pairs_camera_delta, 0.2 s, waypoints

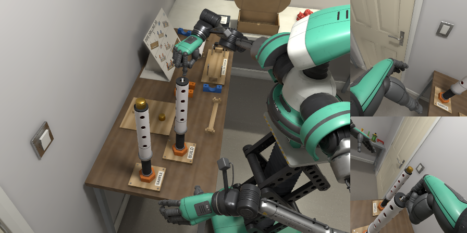R 33 -162 1100, -18 87 45, -68 22 -70, 0, tips 21 44 80, 18 46 124, 6 44 75, -10 40 66, -22 38 60. L 15 233 863, -33 5 94, 88 -33 33, 96, tips 15 12 123, 21 -106 124, 4 -106 125, -13 -107 122, -28 -104 102. Base. Camera 1114, 1 -71 -70

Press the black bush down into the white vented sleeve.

R: position x=+7 y=+12 z=-10 rotation rx=+0.0 ry=-0.1 rz=+0.1 thumb thumb_x=+0 thumb_y=+1 thumb_z=+0 index index_x=+0 index_y=+2 index_z=+1 middle middle_x=+0 middle_y=+0 middle_z=+0 ring ring_x=+0 ring_y=+0 ring_z=-1 little little_x=+0 little_y=+0 little_z=+0 | L: position x=+1 y=+0 z=+0 | base forward=+0 left=+0 turn_left=+0.0
